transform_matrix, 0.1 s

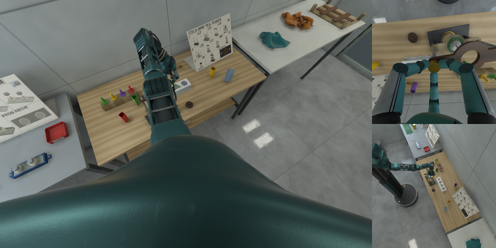R 623 131 292, 0 0 -100, 2 100 0, 23, tips 0 -20 152, 17 10 151, -17 10 151. Base. Camera 91 3 882, 43 2 -90, 6 -100 0
matrix: -1.000 0.020 -0.001 0.623 0.020 1.000 0.000 0.131 0.001 0.000 -1.000 0.292; gripper: 0.023; thumb: 0.000 -0.020 0.152; index: 0.017 0.010 0.151; middle: -0.017 0.010 0.151
base: 0.000 0.000 0.000

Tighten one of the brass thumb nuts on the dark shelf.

matrix: -1.000 0.003 -0.001 0.623 0.003 1.000 -0.001 0.131 0.001 -0.001 -1.000 0.292; gripper: 0.024; thumb: 0.000 -0.021 0.152; index: 0.018 0.010 0.151; middle: -0.018 0.010 0.151
